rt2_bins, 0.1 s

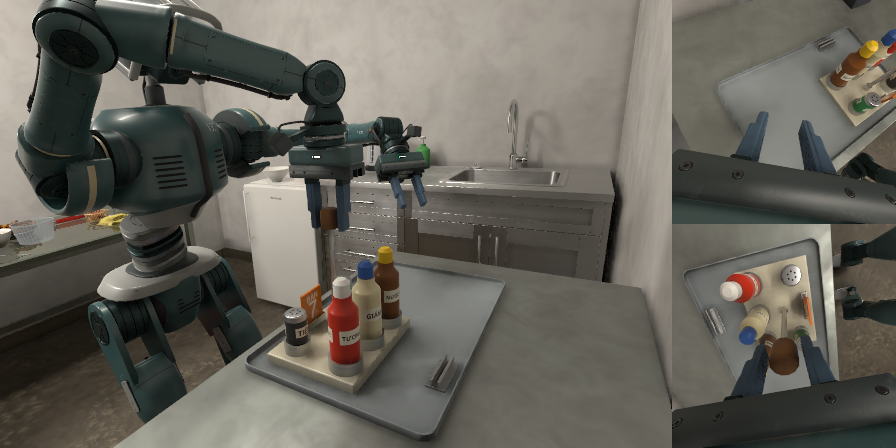R 494 -41 224, 0 1 -100, -100 -1 0, 40. L 509 271 191, 49 -46 -74, -68 -73 0, 38. Base. Camera 832 -538 390, -53 80 -27, 84 54 -6

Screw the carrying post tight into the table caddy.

0 128 128 128 128 128 166 163 128 128 128 128 128 128 167 128 128 128
